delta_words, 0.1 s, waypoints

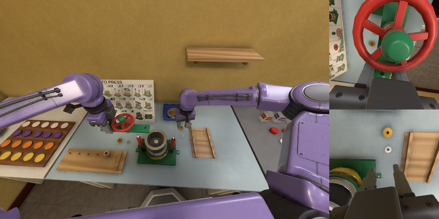R 102 528 345, 0 100 0, 99 0 16, 38. L -232 404 256, -1 100 0, -4 0 -100, 35. Base. Head -6 49. Camera 669, 0 75 66, 100 0 0

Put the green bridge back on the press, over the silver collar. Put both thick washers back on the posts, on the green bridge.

R right 15 down 82 away 9 tipaway 1 cw 1 L right 85 up 2 near 4 tipaway 0 close 35 B500500500 E500500
